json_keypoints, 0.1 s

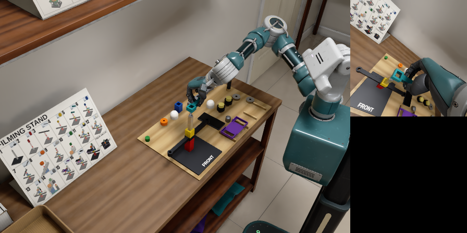R 499 -23 266, 0 0 -100, 98 -18 0, 11, tips 15 33 124, 24 59 125, 6 60 125, -10 43 56, -22 42 51. Base. Camera 53 933 1179, 36 -63 -69, -87 -50 1
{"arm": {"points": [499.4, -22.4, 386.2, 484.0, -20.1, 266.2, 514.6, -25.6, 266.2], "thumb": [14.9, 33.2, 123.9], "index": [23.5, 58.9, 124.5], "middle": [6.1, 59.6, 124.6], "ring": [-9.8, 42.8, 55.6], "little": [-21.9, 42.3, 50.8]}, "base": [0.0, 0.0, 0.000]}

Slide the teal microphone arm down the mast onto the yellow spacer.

{"arm": {"points": [498.9, -23.4, 383.8, 489.7, -21.4, 263.7, 509.4, -25.1, 263.8], "thumb": [16.6, 49.0, 118.8], "index": [22.2, 50.5, 121.6], "middle": [6.1, 52.2, 121.0], "ring": [-10.0, 42.7, 55.7], "little": [-21.4, 41.9, 51.1]}, "base": [0.0, 0.1, 0.000]}
